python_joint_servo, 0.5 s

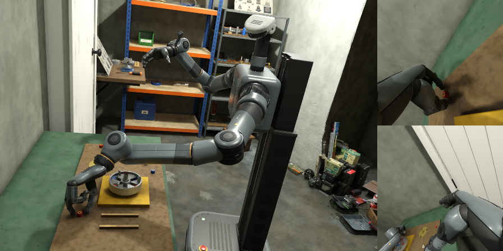R joints 27 54 4 114 -89 63 -119, 509 -103 351, -3 92 -38, 100 1 -5, 96, tips 17 -13 122, 29 106 124, 6 107 125, -18 107 121. L joints 25 70 -35 78 20 -64 50, 598 639 38, -14 48 -86, -85 -51 -15, 12, tips 17 -26 123, 25 -66 125, 6 -43 75, -13 -40 67. Torso joints 574. Camera 322 1357 648, -1 -92 -38, -99 -5 13
right.servo_j([0.467, 0.936, 0.070, 1.989, -1.555, 1.101, -2.079])
right.gripper.move(0.096)
right.move_thumb(0.017, -0.013, 0.122)
right.move_index(0.029, 0.106, 0.124)
right.move_middle(0.006, 0.107, 0.125)
right.move_ring(-0.018, 0.107, 0.121)
left.servo_j([0.431, 1.223, -0.603, 1.368, 0.352, -1.114, 0.869])
left.gripper.move(0.012)
left.move_thumb(0.017, -0.026, 0.123)
left.move_index(0.025, -0.066, 0.125)
left.move_middle(0.006, -0.043, 0.075)
left.move_ring(-0.013, -0.040, 0.067)
torso.move(0.574)

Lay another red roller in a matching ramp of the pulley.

right.servo_j([0.471, 0.936, 0.067, 1.987, -1.557, 1.101, -2.077])
left.servo_j([0.429, 1.212, -0.608, 1.355, 0.343, -1.103, 0.876])
left.gripper.move(0.000)
left.move_thumb(0.017, -0.033, 0.123)
left.move_index(0.025, -0.054, 0.125)
